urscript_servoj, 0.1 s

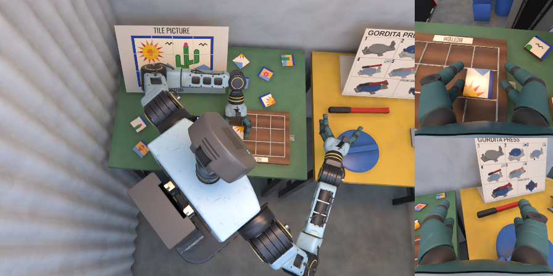R joints 8 33 -26 110 29 -26 95, 581 -121 150, 84 48 -26, 50 -87 0, 112, tips 19 -66 131, 19 66 131, -19 66 131, -19 -66 131. L joints 15 48 -40 110 92 -86 1, 288 121 38, -44 -57 -69, -80 61 0, 68, tips 19 42 131, 19 -41 131, -19 -45 131, -19 40 131. Torso joints 768. Base. Camera -63 -132 1368, 18 22 -96, 78 -62 0
servoj([0.1474, 0.5760, -0.4467, 1.9118, 0.5036, -0.4502, 1.6579]) # right
rq_move(0) # right
set_thumb([0.019, -0.066, 0.131]) # right
set_index([0.019, 0.066, 0.131]) # right
set_middle([-0.019, 0.066, 0.131]) # right
set_ring([-0.019, -0.066, 0.131]) # right
servoj([0.2547, 0.8456, -0.6934, 1.9180, 1.6037, -1.5039, 0.0184]) # left
rq_move(101) # left
set_thumb([0.019, 0.042, 0.131]) # left
set_index([0.019, -0.041, 0.131]) # left
set_middle([-0.019, -0.045, 0.131]) # left
set_ring([-0.019, 0.040, 0.131]) # left
set_torso([0.768])
set_base([0.000, 0.000, 0.0000])

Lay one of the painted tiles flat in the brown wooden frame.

servoj([0.1471, 0.5753, -0.4471, 1.9100, 0.5038, -0.4466, 1.6574]) # right
servoj([0.2517, 0.8476, -0.6918, 1.9206, 1.6050, -1.5014, 0.0153]) # left
rq_move(77) # left
set_thumb([0.019, 0.050, 0.131]) # left
set_index([0.019, -0.049, 0.131]) # left
set_middle([-0.019, -0.050, 0.131]) # left
set_ring([-0.019, 0.054, 0.130]) # left
set_base([0.000, 0.000, -0.0001])
